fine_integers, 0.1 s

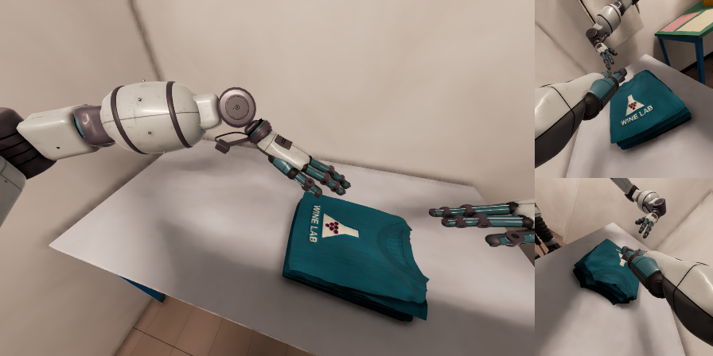R 503 -458 171, 5 19 -98, 15 97 19, 33, tips 72 128 91, 37 177 119, 6 186 131. L 572 -9 198, -4 -18 -98, 16 97 -19, 35, tips 73 -128 92, 38 -177 119, 7 -189 125. Base. Head 9 43. Camera 229 12 558, 72 11 -68, 15 -99 0
50325,-45812,17066,2469,30868,2991,3307,7234,12802,9138,3750,17738,11930,606,18561,13102,57213,-872,19823,-2470,-30976,2898,3489,7313,-12794,9165,3769,-17724,11898,678,-18921,12548,0,0,0,1491,7505

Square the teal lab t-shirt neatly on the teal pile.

50761,-43828,19308,2391,31063,3082,3164,7295,12819,9138,3747,17668,11998,606,18692,12826,57218,-875,19825,-2469,-30980,2905,3458,7243,-12841,9214,3760,-17731,11953,680,-18874,12620,-4,-3,-4,1476,7514
